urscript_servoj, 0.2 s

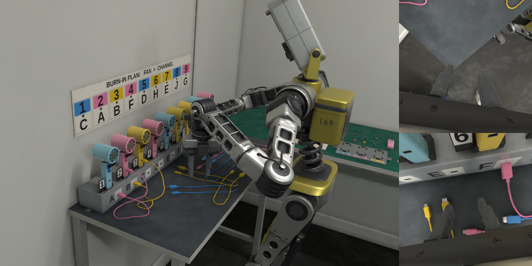R joints 63 9 -85 82 41 -77 70, 504 28 67, 41 5 -91, 11 -99 0, 42. L joints -42 63 62 131 85 -115 -35, 232 435 232, 0 0 -100, -80 -61 0, 42. Torso joints 461. Base. Camera -254 1376 808, 43 -82 -39, -87 -49 6
servoj([1.1038, 0.1597, -1.4889, 1.4346, 0.7155, -1.3501, 1.2150]) # right
rq_move(158) # right
servoj([-0.7415, 1.0980, 1.0894, 2.2798, 1.4839, -2.0046, -0.6137]) # left
rq_move(158) # left
set_torso([0.461])
set_base([0.000, 0.000, 0.0000])

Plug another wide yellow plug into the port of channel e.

servoj([1.1034, 0.0528, -1.4901, 1.3461, 0.7584, -1.3700, 1.1851]) # right
servoj([-0.7414, 1.0978, 1.0897, 2.2805, 1.4849, -2.0049, -0.6130]) # left
set_base([0.000, 0.000, -0.0001])
